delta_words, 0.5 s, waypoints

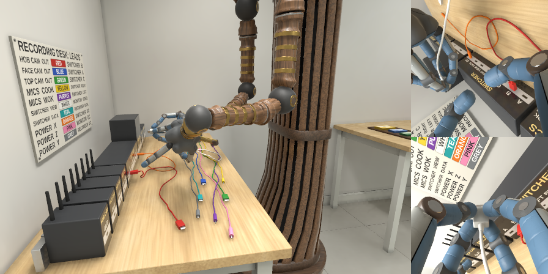R -228 239 1060, -92 4 -39, 16 95 -27, 16, tips 0 -18 178, 20 -1 179, -1 17 178, -17 1 178. L -125 274 924, -36 52 78, 53 80 -29, 24, tips 0 22 163, 146 0 157, 0 -22 163, -144 0 160. Base. Camera 436, -1 25 97, 100 3 0

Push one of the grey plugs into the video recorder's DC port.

R left 20 down 37 near 2 tipaway 33 ccw 2 tipleft 3 close 15t500504498i493501497m501493496r507499497 L right 5 down 18 near 117 tipnear 18 ccw 18 tipright 19t500500500i500500500m500500501r497500497 B500500500
